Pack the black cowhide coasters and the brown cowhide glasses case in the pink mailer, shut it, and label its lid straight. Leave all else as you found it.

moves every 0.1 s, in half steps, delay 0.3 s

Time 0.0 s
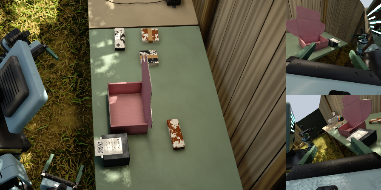C554 R450841412522507597594525477110e431912344 L418832518574507433433502426110e354897581

hold
R500496500 L500496500
R497486499e491484494 L499484498e488480503
R496472498e485470491 L496470498e479464504
R496460498e482458490 L494460499502500499500e477452501
R499452498500500500500e485450488 L497454499e480448499
R500444500e488442486 L500444500e486438500
R500448500e490446488 L500448500e487442499
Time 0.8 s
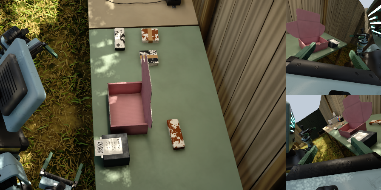C554 R449835411522507597594525477110e429906342 L417826518574507433433502426110e351890582

R500456500e488452493 L500454500e486452497
R500460500e488458496 L500460500e485456495
R501460502e488458496 L500460500e485456495
R503456501e490454495 L501456502e486454497
R502456499e491452494 L503456501e489452498
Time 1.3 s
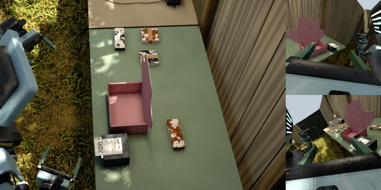C554 R449821411522507597594525477110e426892339 L417813518574507433433502426110e347875581

R500458500e491456494 L503458501e489454498
R501460502e491458494 L500460500e489456498
R501460502e491456494 L500460500e489456498
R500458500e493454493 L501458502e490454499
R502460499e493456493 L501460502e490456499
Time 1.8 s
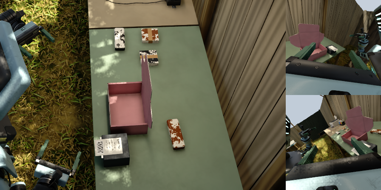C554 R449809411522506597594525477110e424879338 L417801518574507433433502426110e344862580

R503470501e491466497 L503470501e487464499
R501482502e490478499 L503484501e487476499
R501494502e492490498 L501494502498500501500e490490499
Re496498498
hold
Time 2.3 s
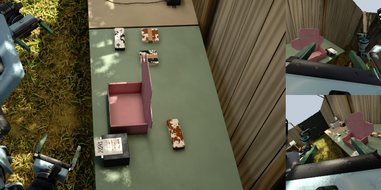C554 R450801411522507597594525477110e421869337 L418792518574507433433502426110e341852579

L500498500
hold
B501500499
B507502495
B517504489
B528507482
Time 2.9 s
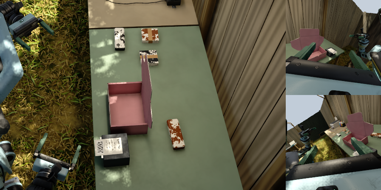C554 R450801411522506597594525477110e421869336 L418792518574507433433501426110e341852580

B538509475
B547511469
B554512465
B560513461
B563513458
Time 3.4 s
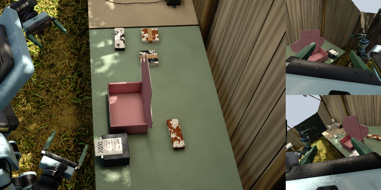C554 R460800413530506595592525470110e425869341 L436792522569507428427502431110e364851589

B565513457
B566514457
B564514458
B560513460
B554512464
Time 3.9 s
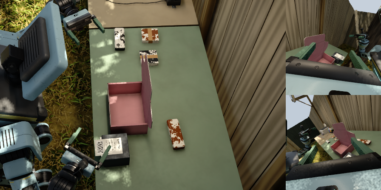C554 R482801415544506590586525456110e436869349 L475792527557507418418501443110e414851604

B547510469
B539508474
B530507480
B520505487
B509502494
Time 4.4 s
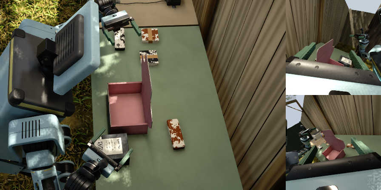C554 R500801414555507583580525445110e446869354 L508792526545507411411501455110e457851610

hold
hold
hold
hold
hold
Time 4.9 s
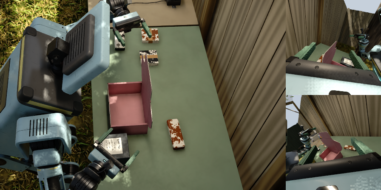C554 R503800413557506582579525443110e448869355 L513792524543507410410502457110e465851610

hold
R508506505497496499475 L501508509503502501500
R520516513493492500500 L504520521506502501500
R537530524487486499500 L512538540512504504500
R551542534480480499500 L516554557516508506500
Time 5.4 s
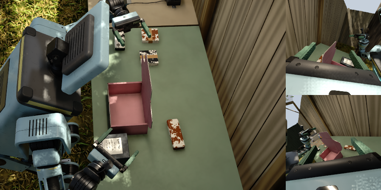C554 R503801414556507582579524444103e448869355 L513793525543508410410502457110e465852611

R561550539477476498500 L518566572519510507500
R567554540475474498500 L520572578522510507500
R564554539475474498500 L518570574520510506500
R562552536477476498500e544452495 L517566570520510506500
R560550533479476497500e559464509 L516564568520508506500
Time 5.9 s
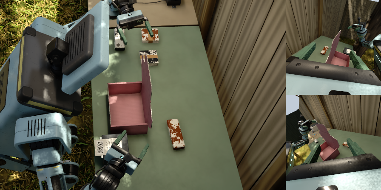C554 R518812423540522589589514457085e453860352 L518808541536523410407503464110e457855615

R560548533479476497500e570480523 L516562568520508506500
R560548533477476498500e581494540 L517564570519508507500
R565552537475476498500 L519568573522510507500
R567556540475474498500 L520572578522510507500
R568556539473474499500 L520572582523510506500
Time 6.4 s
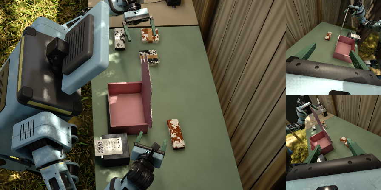C554 R534826432519539590597505477085e470852356 L522825560527541413404504472110e452855618

R568556539473472499500 L520574582524510508500
R569554536475472498500 L519572581524510508500e506476506
R568554534475474498500 L520570578522508507500e504468509
R564550532476476496500 L518564574520508506500e505464508
R554542527479480497500 L514552562518508505500e508464505
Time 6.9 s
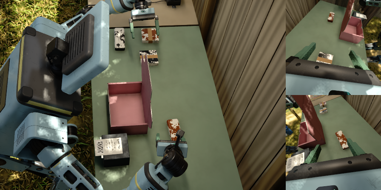C554 R553841443498560580600500503085e493850376 L527845582515560421401502483110e453851619

R538528518484486498500 L509536542514504503500e508478502
R523516509492494498500 L506520524508502502500e504488499
L502510511
L501502502
R500500500500500500500
